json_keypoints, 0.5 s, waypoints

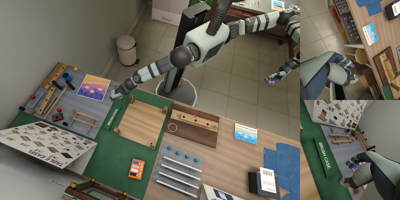R 29 -678 128, 0 0 -100, -53 -85 -1, 36, tips 13 15 104, 20 63 105, 5 64 105, -8 34 56. L 474 139 245, -32 -91 -28, -39 -14 91, 20, tips 12 -23 105, 18 -55 105, 4 -55 105, -10 -56 102. Base. Camera 439 -750 962, -33 26 -91, 57 82 3
{"right": {"points": [27.9, -678.3, 247.7, 43.5, -654.1, 127.8, 13.6, -701.6, 127.5], "thumb": [12.9, 14.9, 104.5], "index": [19.9, 63.3, 105.4], "middle": [5.3, 64.0, 105.4], "ring": [-8.4, 34.1, 56.0]}, "left": {"points": [511.8, 248.2, 277.6, 466.1, 136.4, 262.5, 481.6, 142.0, 226.5], "thumb": [12.4, -23.2, 104.5], "index": [17.6, -55.4, 105.1], "middle": [3.5, -55.4, 104.8], "ring": [-10.4, -55.9, 102.2]}, "base": [0.0, 0.0, 0.000]}

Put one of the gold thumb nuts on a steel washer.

{"right": {"points": [-133.3, -636.1, 181.6, -115.5, -613.6, 61.8, -151.2, -656.9, 61.5], "thumb": [12.9, 14.8, 104.5], "index": [19.9, 63.1, 105.4], "middle": [5.3, 64.1, 105.4], "ring": [-8.4, 33.6, 56.4]}, "left": {"points": [511.9, 247.9, 277.5, 466.3, 136.3, 262.1, 481.6, 141.8, 226.5], "thumb": [12.3, -23.2, 104.5], "index": [17.6, -55.6, 105.1], "middle": [3.5, -54.7, 104.9], "ring": [-10.5, -55.7, 102.2]}, "base": [-0.1, -0.1, 0.000]}
